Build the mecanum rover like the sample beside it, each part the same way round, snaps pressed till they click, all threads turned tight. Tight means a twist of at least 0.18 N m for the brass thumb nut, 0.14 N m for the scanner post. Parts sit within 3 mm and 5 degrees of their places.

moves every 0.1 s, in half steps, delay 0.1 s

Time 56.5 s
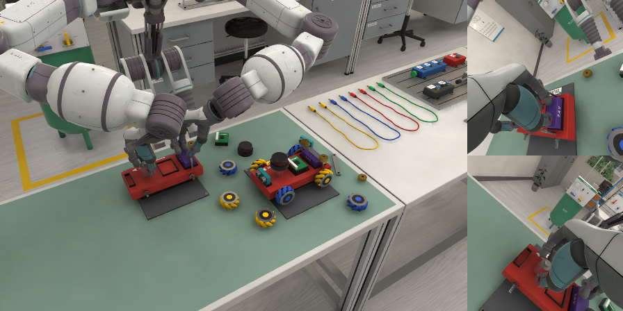C540 R433668448497600503431496572035t522530653i533585654m509586654e353587449 L460667462474595483582513444014t521459653i534425654m509425655e562614540

Lt508514504
hold
R502502496500498500500
Rt500503500i500498500m500499500
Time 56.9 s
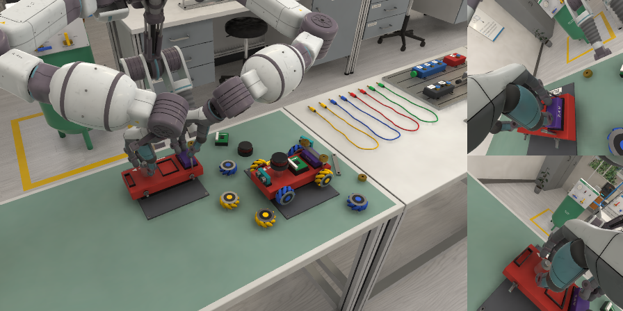C540 R433668448497600503430496571035t522530653i533585654m509586654e354587449 L460666462474595483582513444013t521459654i534425654m509425655e562614540

R500504498500500500500t500506500i500495500m500495500
R500504498500502500500t500509500i500491500m500492500
Rt500510500i500490500m500489500 Lt507515502
Rt500503499i500499500m500499500
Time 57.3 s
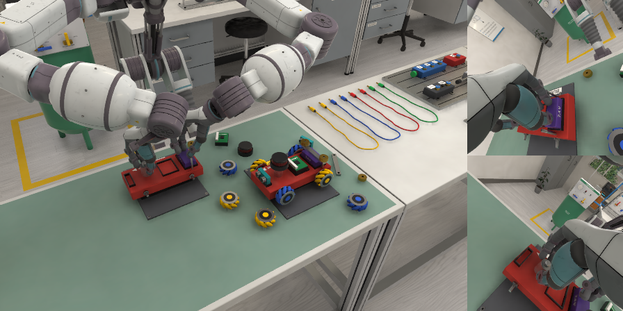C540 R433668448497600503430496572021t522537654i534577655m509579654e354587449 L460666462474595483582512444013t521459654i534425654m509425655e562614540

Rt500506498i500500499m500501499e502492498
R500502496500514500500t501511496i499498498m500500498
R500502498500552500500t501513496i499496498m500497498
R498500498500588500500t501513497i499494499m500495499e445506518
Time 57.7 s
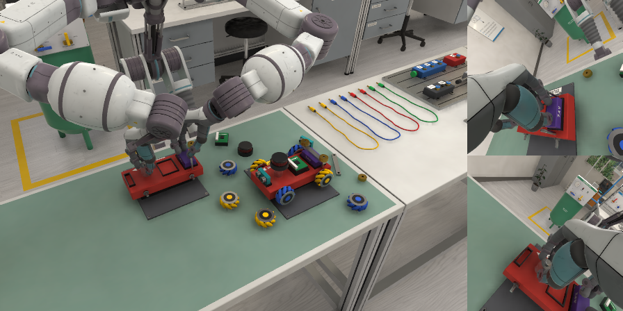C540 R433668448497600503443496582018t521539652i533578654m509578653e351587450 L460667462474595483582513444013t521459653i534425654m509425655e563614540

R496500498502604500500
R498500500502608498500t502512497e413504535
R498502500500608498500t503514496i499493498m500496499
R498502500500608498500i499494498e398500551
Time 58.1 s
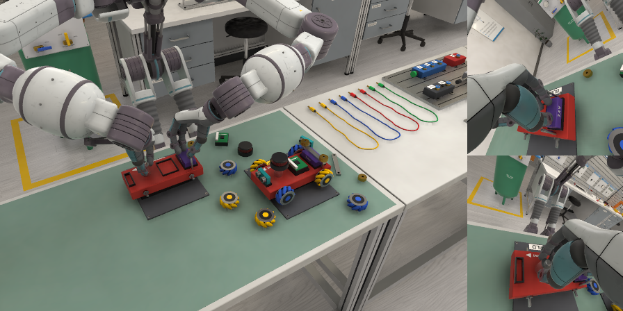C540 R433668447500600503517497599017t521539653i533577654m509577653e334588457 L460666462474595483582513444014t522459653i534425654m509425655e562614540

R498502500502610498500i499493498 Lt506515503
R500502500502608496500e396490565
R500502500500604496500
R500502502500598498500 Lt506514503
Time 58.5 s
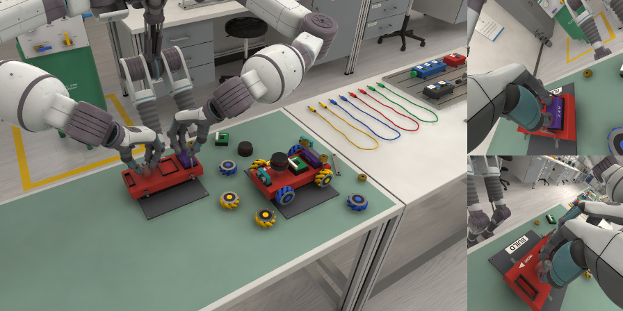C540 R433668447502600503582497558016t521539653i533576654m509576653e314586469 L460666462474595483582513444014t522459653i534425654m509425655e563614540

R502502502500584498500
R502502500500568496500 Lt505514502
R502502500498560498500
R504502500498558498500e471486527
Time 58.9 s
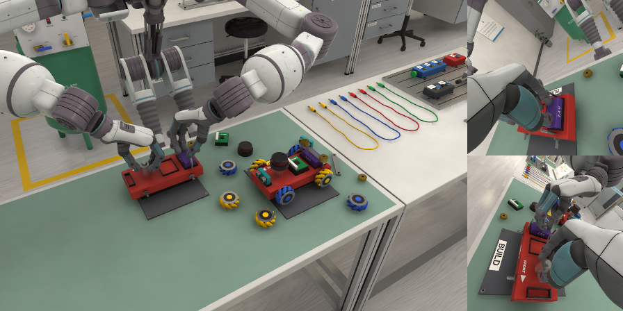C540 R432668448504600501600496507016t520539653i533576654m509576653e303585479 L460667462474595483582513444014t521459653i534425654m509425655e563614540

R504502500500556498500 Lt505513503
R504502500500554498500
R504502500500554500500 Lt505512503
R504502500500554500500e490520512
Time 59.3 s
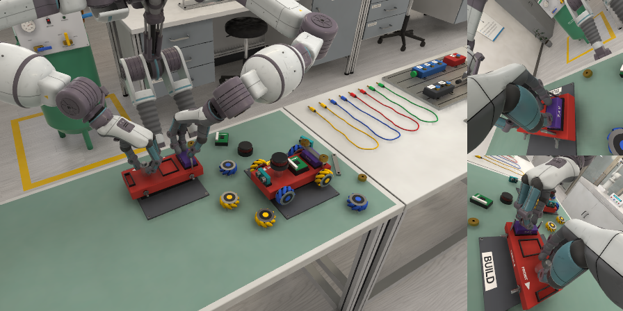C540 R432668448504600500594496467016t520539653i533576654m509576653e299583482 L460667462474595483582513444014t521459653i534425654m509425655e563614540

R504502500498556500500t505515496m500496498 Lt505512503
R504502500498560500500e504526498
R506502500498564500500
R506502498498572500500 Lt505512503
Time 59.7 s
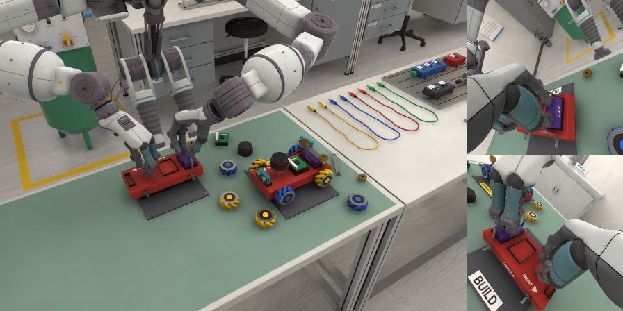C540 R432668448503600498572496430016t520539653i533576654m509577653e300589482 L460667462474595483582512444014t521459653i534425654m509425655e563614540

R506502498498582500500
R506502498498590500500
R508502496498598502500 Lt505511503
R506500496498586502500
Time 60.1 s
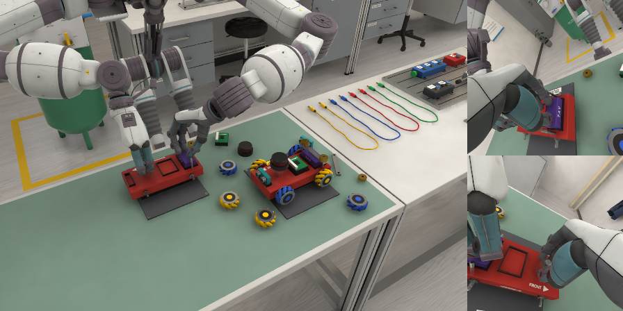C540 R433668448502600496515496401016t521539653i534577654m509577653e313597471 L460667462474595483582512444014t521459653i534425654m509425655e563614540

R506500496498548502500e561524462
hold
R504500496500502502500
hold
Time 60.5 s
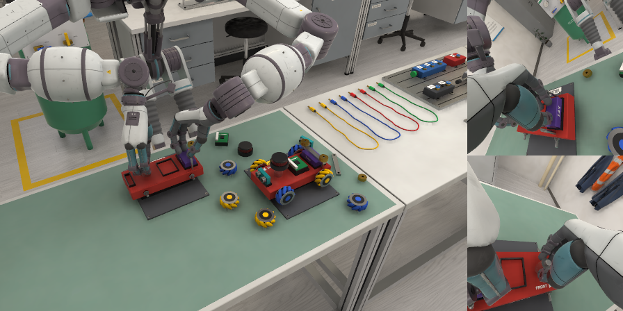C540 R433668448501600495493495400016t521540653i534577654m509577653e320600467 L460667462474595483582512444013t521459653i534425654m509425655e563614540

Lt504512503
R504500496500498500500t503508498i499496499m500497499
R504500496500492500500t501501500i500499500m500499500
R502500496500474500500t500499500i500501500m500501500
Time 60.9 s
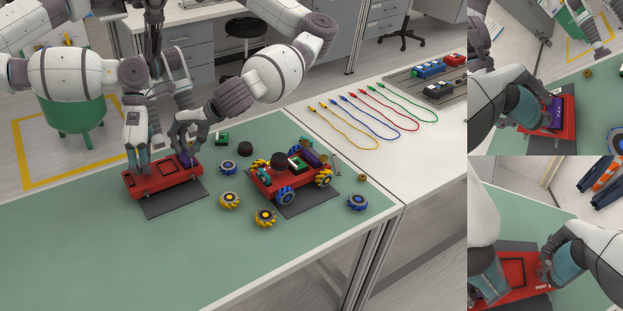C540 R433668448501600495496495400017t521539653i533577655m509577653e319600467 L460666462474595483582512444013t521458653i534425654m509425655e563614540

R502502496500440500500
R502502498502414500500t500500499i500501500m500501500 Lt504513502
R498502498502410498500t500500499i500502500m500501500
R498500496500418496500t500496500i500505500m500504500
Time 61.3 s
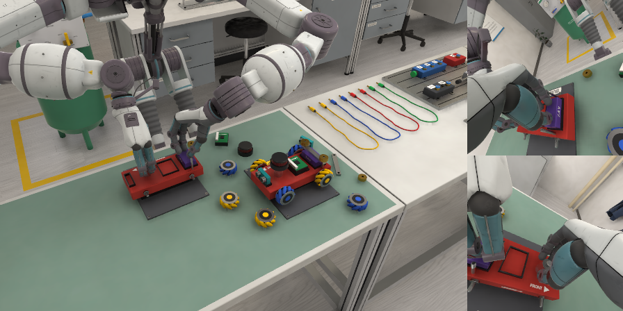C540 R433668448501600496548496412021t521537652i534578654m509579654e306593477 L460667463474595483582512444013t521459653i534425654m509425655e563614540

R498502496502422496500t500492500i500507500m500508500
R500502496502430498500m500509500
R498502494502440498500t500496501m500504501
R498502494502446498500m500500501e490484508
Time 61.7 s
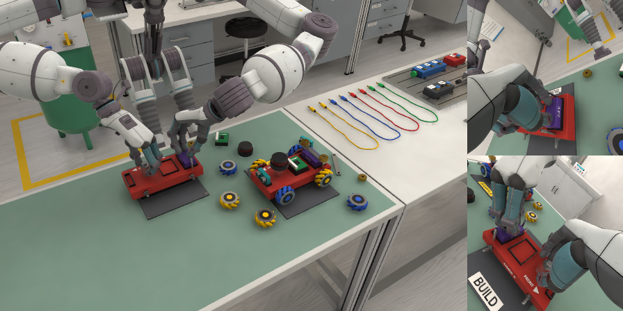C540 R433668448503600498585496447036t521530653i534585654m509588654e299589483 L460667462474595483582513444013t520459653i534425654m509425655e563614540

R500502494502446498500
R500502494502446498500
R500502494502446498500
R500502494502446498500
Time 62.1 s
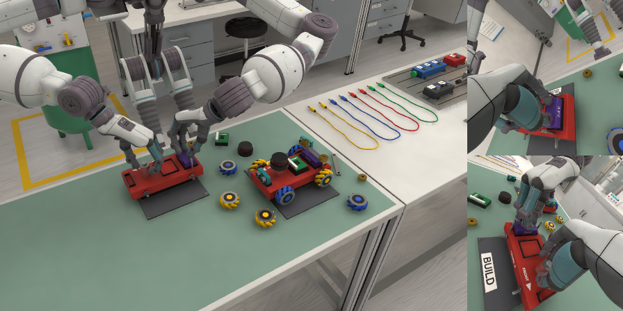C540 R433668448505600499599495485035t521530654i534585654m509586654e299587482 L460667463474595483582512444013t520459653i534425654m509425655e563614540

R502502496502446500500
R502502496502442500500
R502502494502434500500e539508463
R500504494504426502500
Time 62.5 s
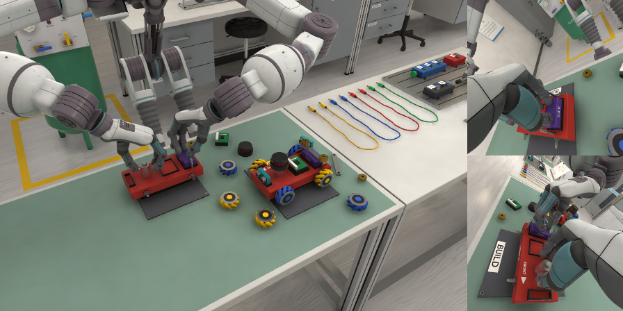C540 R433668448505600500596495528035t521530654i534585654m509586654e305589477 L460667463474595483582512444013t520459653i534425654m509425655e563614540

R502502494502418502500
R504504496502404502500e584520437
R504502496502390502500
R504502494502382502500e614516430
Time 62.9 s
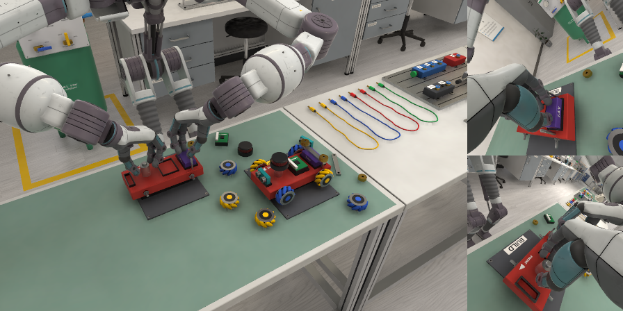C540 R433668448504600503555495583035t521530654i534585654m509586654e321593465 L460667463474595483582512444014t520459653i534425654m509425655e563614540

R504502494502382504500
R504502494500382504500e616504444
R504502496500382504500
R502500498500382506500e593496463
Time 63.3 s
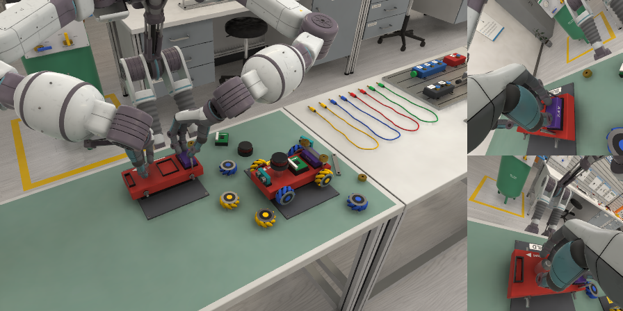C540 R433668448501600504472496596035t521530654i534585654m509586654e343595454 L460667462474595483582513444013t520459653i534425654m509425655e563614540

R502502498498396506500
R502502496498438504500
hold
R500502496
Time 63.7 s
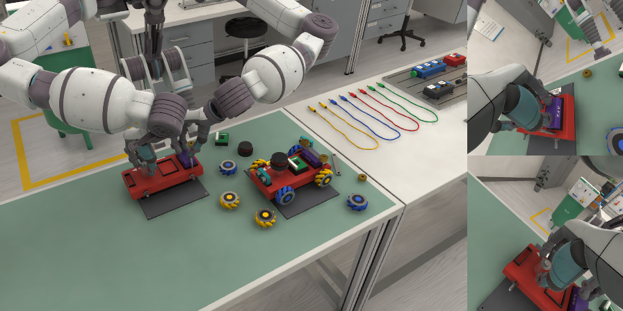C540 R433668448498600503430496571035t521530654i534585654m509586654e352594451 L460667463474595483582513444013t520459653i534425654m509425655e563614540

Lt505512503
hold
Lt505512503
R500504496
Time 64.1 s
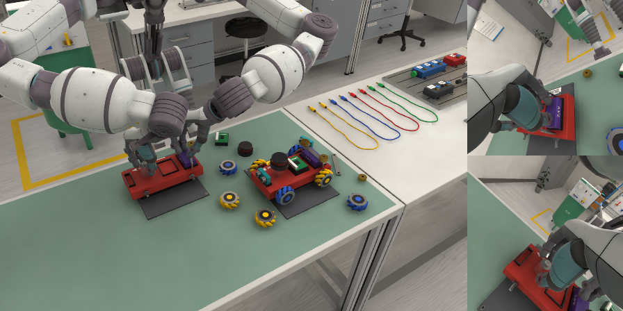C540 R433668448497600503430496571035t521530654i534585654m509586654e352594450 L460667462474595483582513444013t520458653i534425654m509425655e563614540

R500506494
hold
hold
hold
Rt501504500i500498500m500498500e504488498
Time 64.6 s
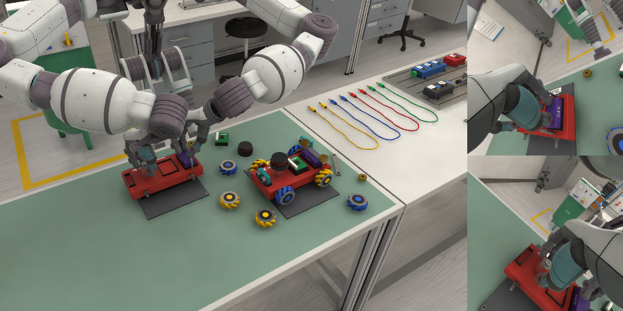C540 R433668447497600503430496571035t521530654i534585654m509586654e352594450 L460667462474595483582513444013t520458653i534425654m509425655e563614540

Rt501508500i500494500m500494500 Lt506513503
Rt500510500i500491500m500491500
Rt500505500i500493500m500490500
R502502496500502500500t500505500i500495500m500495500
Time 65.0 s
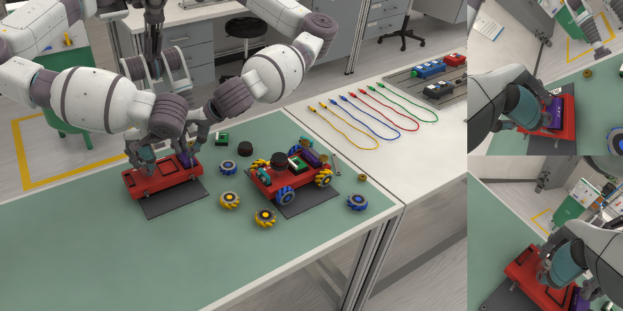C540 R433668447497600503430496571021t521538654i534579655m509579655e353593450 L460667462474595483582513444013t521459653i534425654m509425655e563614540

R500502498500510500500t500503499i500499500m500499499e498494500
R500504496500544500500t501509497i499497499m500497498e478496505
R500504496500582500500t501515495i499495498m499494497
R498502496502602500500t502516495i499493497e429506526
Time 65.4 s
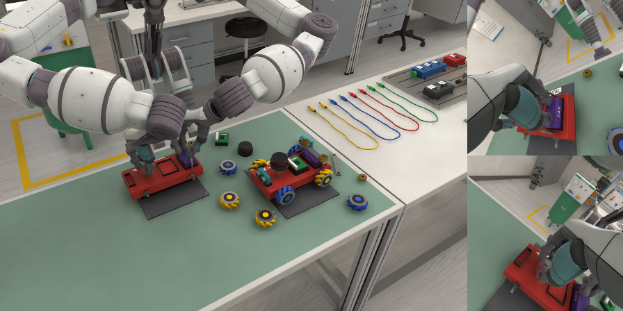C540 R434668447497600503448496585018t521539653i534577655m509578654e348593452 L460667462474595483582513444013t520458653i534425654m509425655e563614540

R498502498502606498500m499493498
R498502498502608498500e407496541
R498500500500608498500m500494498
R498500500500608498500 Lt505513502
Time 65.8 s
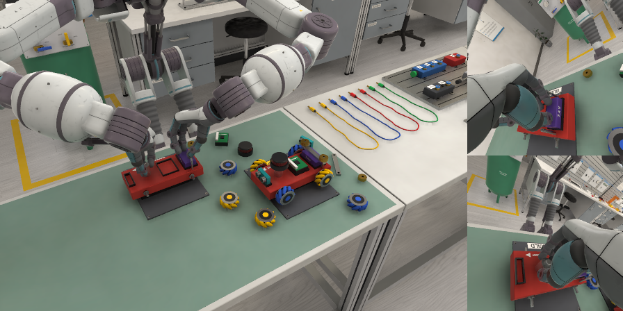C540 R433668447500600504524496597016t521540653i534577654m508576654e330592460 L460667462474595483582512444013t521459653i534425654m509425655e563614540

R500500500500606496500e394486565
R500500500500604496500
R502500500500600496500 Lt504512503
R502500500500586496500
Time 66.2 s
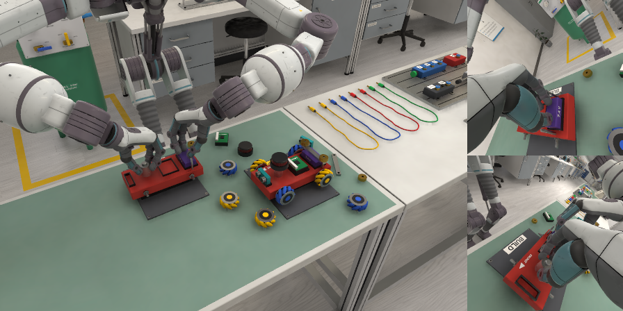C540 R433668447502600503585497553016t521540653i534576654m508576654e310589473 L460667462474595483582512444014t521459653i534425654m509425655e563614540

R502502500500572498500
R504502500500564498500e461484535
R504500500498560498500
R504502500498556498500
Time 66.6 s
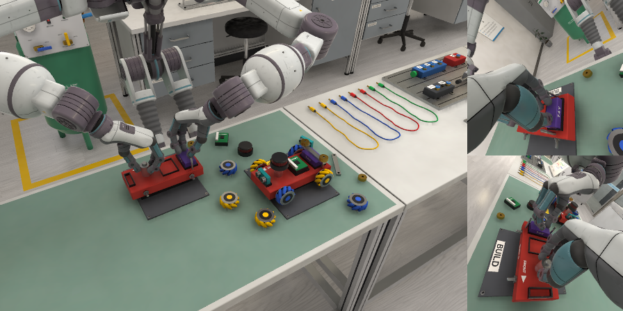C540 R432668447504600501600496502016t521539653i534576654m508576654e301587480 L460667462474595483582512444014t521459653i534425654m509425655e563614540

R504502500498554498500
R504500500500554498500
R506502500500554500500
R506502500498556500500e498520504 Lt504511502
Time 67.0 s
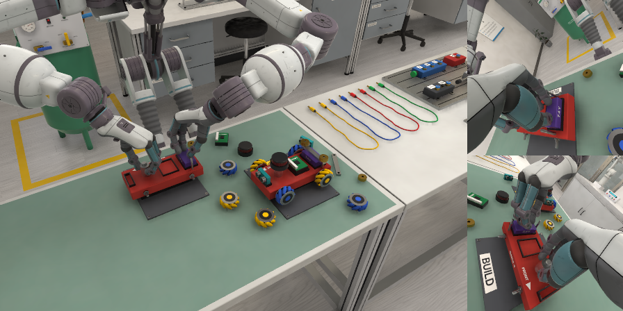C540 R432669448504600500593496462016t520540653i534576654m508576654e299587483 L460667462474595483582512444014t521459653i534425654m509425655e563614540

R506500500498560500500
R506500498498562500500
R506500496498570500500
R506500498498582500500
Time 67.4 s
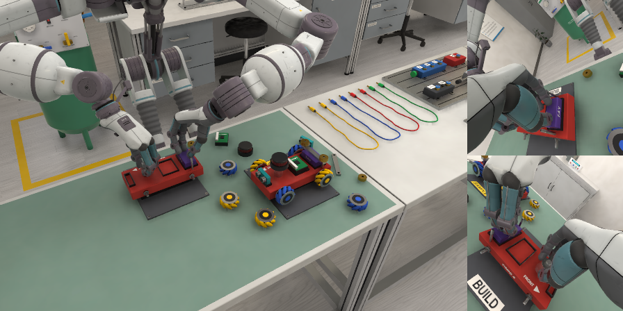C540 R433669448503600498567496426016t520540653i534576654m508576654e301592481 L460667462474595483582512444014t521459653i534425654m509425655e563614540

R508502496498590502500 Lt505511503
R508500496498598502500
R506500496498586502500
R506500496498548504500 Lt505510503
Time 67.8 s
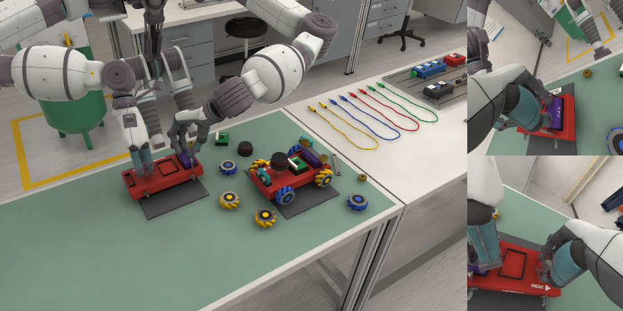C540 R433669448502600496506496400016t520540653i534576654m508576654e317603470 L460667462474595483582512444014t521459653i534425654m509425655e563614540

Rt505515496i498494499
hold
hold
R504500496500494500500t502509498i499496499m500496499 Lt505511502
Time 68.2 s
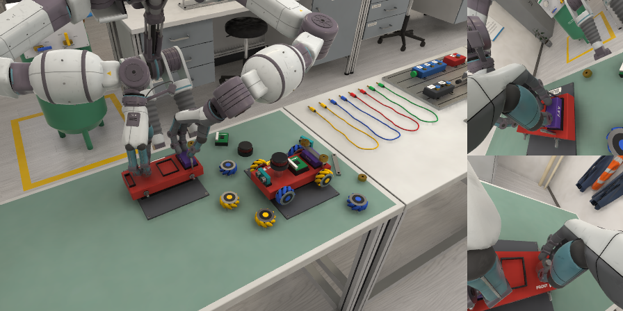C540 R433669448500600496493496400016t521540653i534576654m508576654e320605468 L460666462474595483582512444013t521459653i534425654m509425655e563614540

R504500494500482500500t500501500i500499500m500499500
R502500496500450500500t499499500i500500499m500501500
R502502496500416500500i500501500
R500502498500406498500t500500499m500501499e414442561 Lt505512503
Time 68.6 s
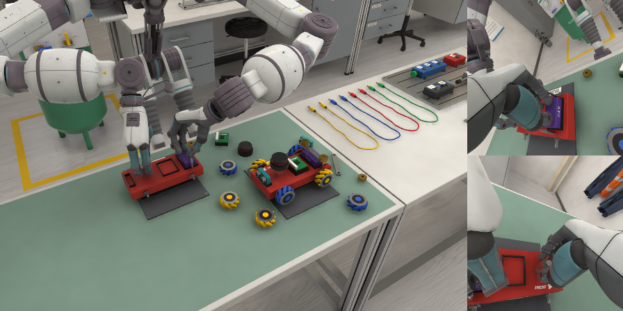C540 R433669448501600496519496402019t520537653i533576654m508578655e310599474 L461667462474595483582513444013t521458653i534425654m509425655e563614540

R498500498500414498500t500500499i500502500m500501499
R498500496502420498500t500497500i500504500m500504500
R498502494502426496500t500492500i500508500m500508500
R498500494502436496500t501493500m501508500
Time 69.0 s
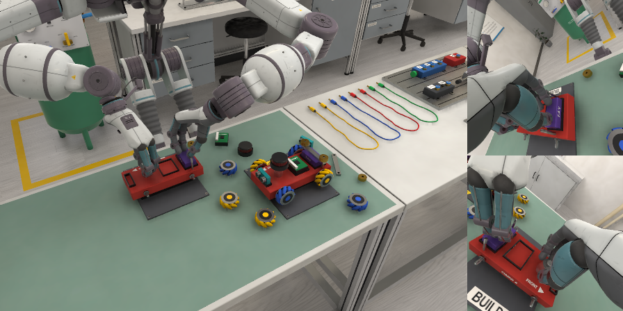C540 R433669448502600497573497432024t520536653i533580654m508581654e300591483 L460667462474595483582512444013t520459653i534425654m509425655e563614540

R498502496502442498500m501504500
R500502494500444498500t501499500 Lt505512502
R500502494500444498500m500499500
R500502494502444498500
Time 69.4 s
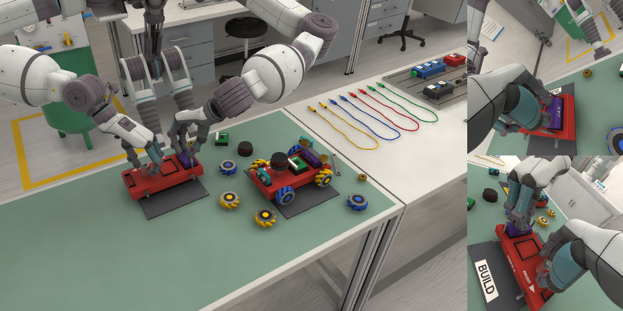C540 R433668448504600498595495468035t521530653i533585654m509586654e298589484 L460667462474595483582512444013t520459653i534425654m509425655e563614540

R500502494502444500500
R502502494502444500500e525504475
R502502496502440500500
R502502496502430500500
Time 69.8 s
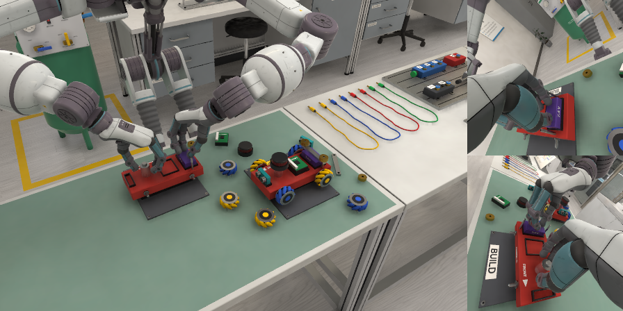C540 R433668448505600500599495509035t521530653i533585654m509586654e303590479 L460667462474595483582512444014t520459653i534425654m509425655e563614540

R500504496502424500500 Lt505511503
R502504494502414500500
R502504494502400502500e588524435
R504502494500388502500
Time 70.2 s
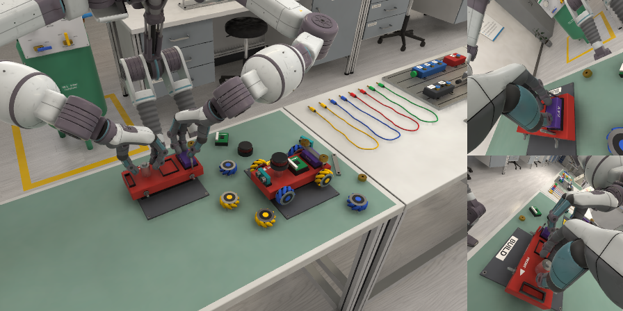C540 R433668447505600503577495563035t521530653i533585654m509586654e316596469 L460667462474595483582512444014t520459653i534425654m509425655e563614540

R504502494500382502500e614518432
R504502496500380504500
R504502496500380504500e614508446
R504502496500380506500 Lt505511503
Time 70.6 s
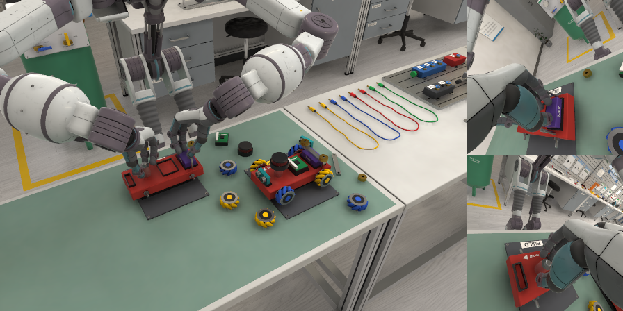C540 R433668447502600504502496600035t521530653i533586654m509586654e338599456 L460667462474595483582512444013t521458653i534425654m509425655e563614540

R504500496500382506500e593496463
R504502496500400504500
R502502496498444504500
R500502498498482504500
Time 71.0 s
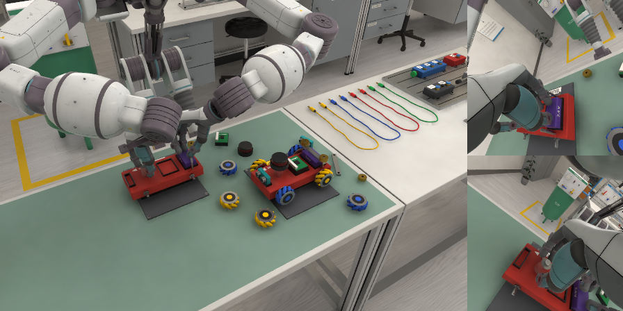C540 R434668447498600504432496573035t521530653i533586654m509586654e351599451 L461667462474595483582513444013t520458653i534425654m509425655e563614540

Lt506512503
hold
Rt500502500i500498500m500498500
Rt500505500i500495500m500494500e502490498
